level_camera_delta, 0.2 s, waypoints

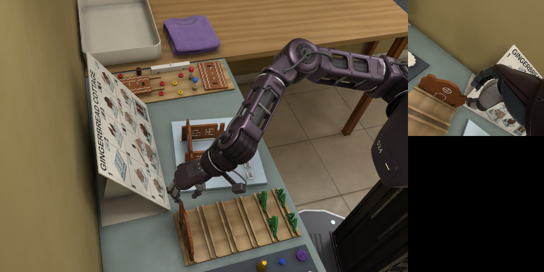R -5 739 393, -8 100 -1, -98 -8 -18, 26, tips 12 20 104, 20 58 105, 5 59 105, -9 34 55, -18 33 50. Base. Camera 1750, 4 79 62, 100 -5 0

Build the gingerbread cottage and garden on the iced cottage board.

R500509466500498501500t500500500i500501500m500500500r500500500l500500500 B500500500
